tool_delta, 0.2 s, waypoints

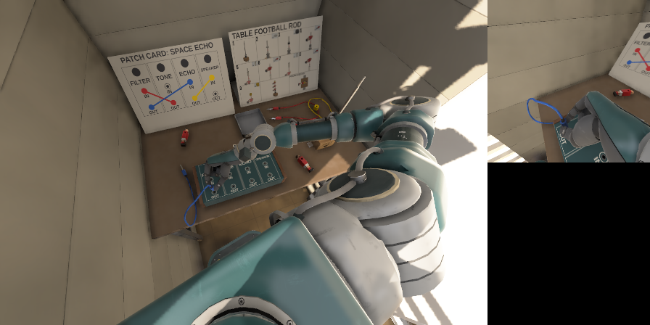R -99 541 193, -28 74 -61, -92 -2 39, 1, tips 17 36 124, 16 59 126, 6 45 63, -10 43 56, -22 42 51. Head -30 63. Camera 1398, 0 89 45, 100 0 0

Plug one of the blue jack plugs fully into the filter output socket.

R498500503499501499499t501516494i503484494m500499500r500500500l501499501
